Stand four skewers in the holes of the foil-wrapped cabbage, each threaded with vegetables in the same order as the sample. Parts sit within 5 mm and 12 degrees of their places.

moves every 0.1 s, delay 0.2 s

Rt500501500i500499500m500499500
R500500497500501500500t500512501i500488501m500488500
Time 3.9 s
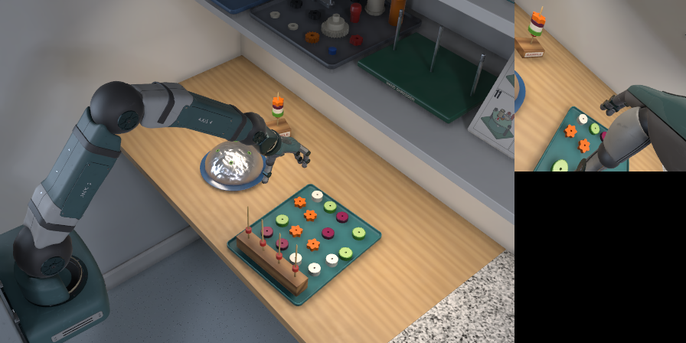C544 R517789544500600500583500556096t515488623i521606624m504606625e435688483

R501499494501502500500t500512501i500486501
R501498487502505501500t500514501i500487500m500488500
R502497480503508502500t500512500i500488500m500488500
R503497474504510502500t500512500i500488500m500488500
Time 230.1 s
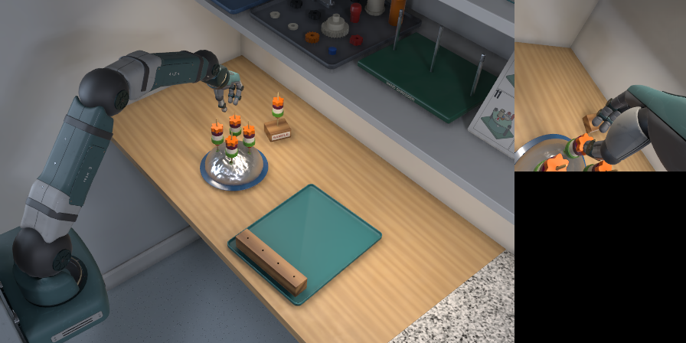C544 R481779603501600502553498585024t515527624i521566625m504566625e424696506

R499494497t500482500i500518500m500517500
R498490494m500516500
R494491482500501500500t500489500m500510500
R489496469
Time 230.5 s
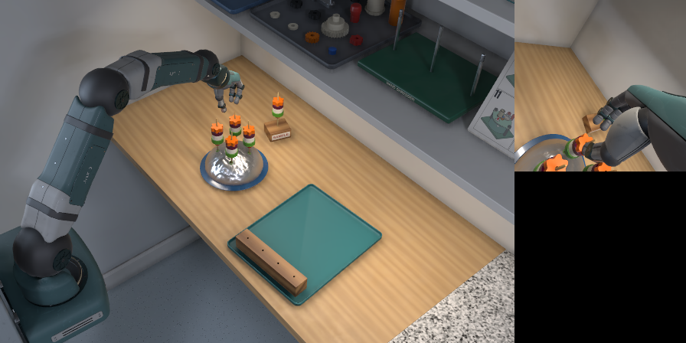C544 R480778602501600502553498585047t515516624i521578625m504578625e423694504

R485498458500502500500
R482500450500503500500
R481501447
R481502446499503500500
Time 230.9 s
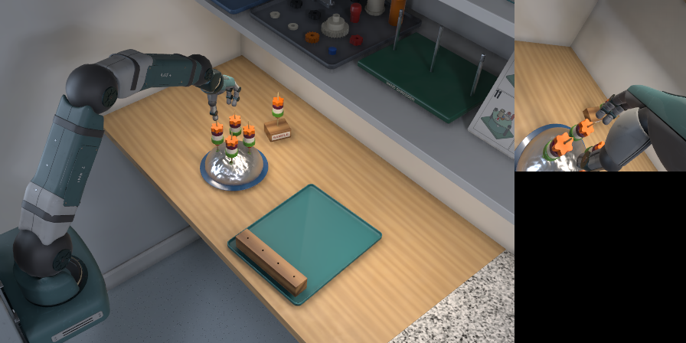C544 R475776588502600502555497583060t515509624i521584625m504584625e417684493

R481502446499503501500
R481501446499503501500
R482501447499503500500
R484501450499504500500
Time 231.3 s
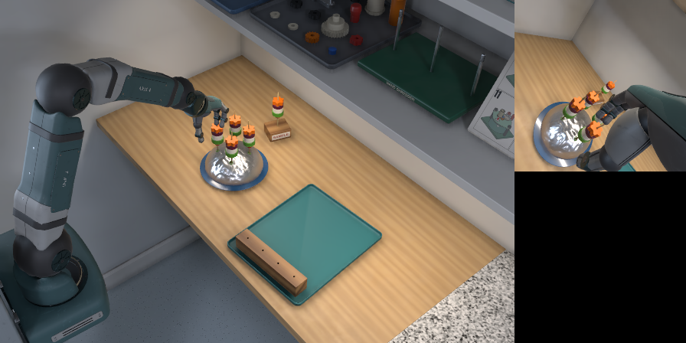C544 R467777566502600502558497581060t515509624i521584625m504584625e408675478

R488501461
R492501475499502501500
R497501488
R500501496
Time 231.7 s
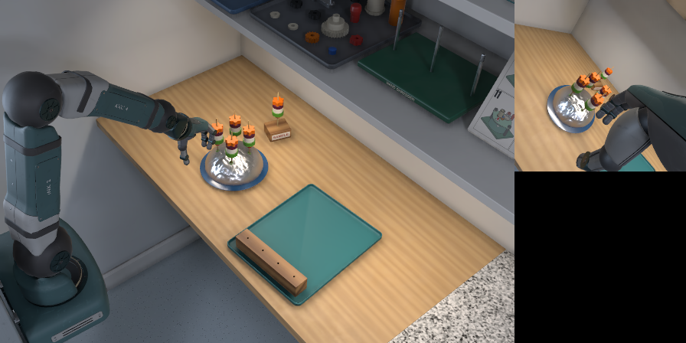C544 R460777548502600502562497579060t515509624i521584625m504584625e401671467

hold
hold
R500500500500500500500
hold
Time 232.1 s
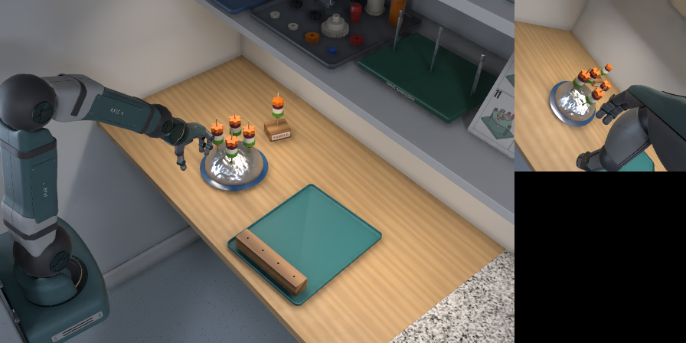C544 R460778546501600502562498578060t515509624i521584625m504584625e401671466

hold
hold
hold
hold
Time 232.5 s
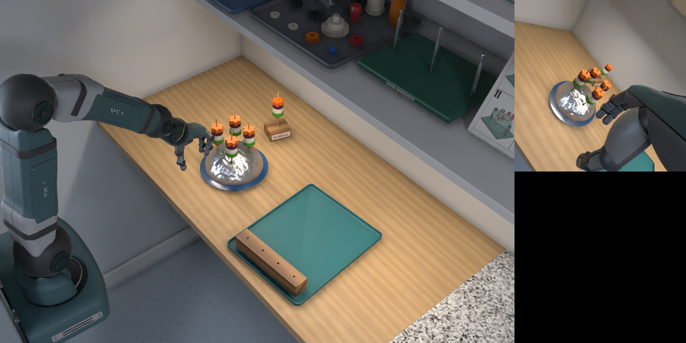C544 R460778546501600502562498578060t515509624i521584625m504584625e401671466

hold
hold
hold
hold
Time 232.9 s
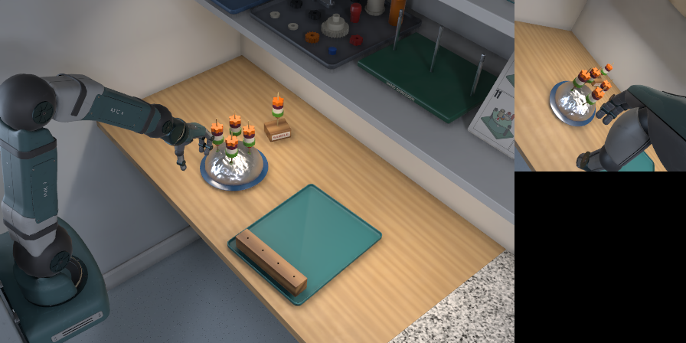C544 R460778546501600502562498578060t515509624i521584625m504584625e401671466

done
